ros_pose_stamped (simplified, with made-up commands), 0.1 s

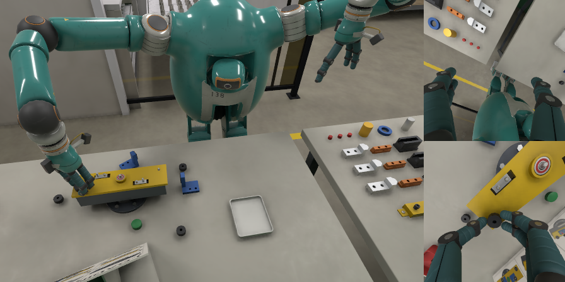R 433 -486 953, 0 1 -100, 64 77 1, 23, tips 0 -21 145, 12 18 146, -12 20 146. L 300 270 1152, 1 0 -100, 42 -91 1, 126, tips 0 75 145, 12 -74 147, -12 -74 147. Base. Camera 918 -227 1548, -70 15 -70, 19 98 2
right_pose: {position: {x: 0.4330, y: -0.4857, z: 0.9530}, orientation: {x: -0.342, y: -0.940, z: -0.004, w: 0.001}}
right_gripper: {position: 0.0230}
right_thumb: {thumb_x: 0.0000, thumb_y: -0.0214, thumb_z: 0.1450}
right_index: {index_x: 0.0115, index_y: 0.0178, index_z: 0.1456}
right_middle: {middle_x: -0.0115, middle_y: 0.0197, middle_z: 0.1464}
left_pose: {position: {x: 0.3001, y: 0.2700, z: 1.1519}, orientation: {x: 0.977, y: 0.215, z: 0.005, w: 0.002}}
left_gripper: {position: 0.1261}
left_thumb: {thumb_x: 0.0000, thumb_y: 0.0751, thumb_z: 0.1454}
left_index: {index_x: 0.0115, index_y: -0.0740, index_z: 0.1466}
left_middle: {middle_x: -0.0115, middle_y: -0.0740, middle_z: 0.1466}
base: {forward: 0.0000, left: 0.0000, turn_left: 0.000}

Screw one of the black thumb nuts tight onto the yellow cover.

right_pose: {position: {x: 0.4329, y: -0.4858, z: 0.9529}, orientation: {x: -0.341, y: -0.940, z: -0.004, w: 0.001}}
right_gripper: {position: 0.0330}
right_thumb: {thumb_x: 0.0000, thumb_y: -0.0255, thumb_z: 0.1450}
right_index: {index_x: 0.0115, index_y: 0.0238, index_z: 0.1466}
right_middle: {middle_x: -0.0115, middle_y: 0.0245, middle_z: 0.1463}
left_pose: {position: {x: 0.2999, y: 0.2703, z: 1.1519}, orientation: {x: 0.977, y: 0.215, z: 0.005, w: 0.002}}
base: {forward: 0.0000, left: -0.0001, turn_left: 0.000}
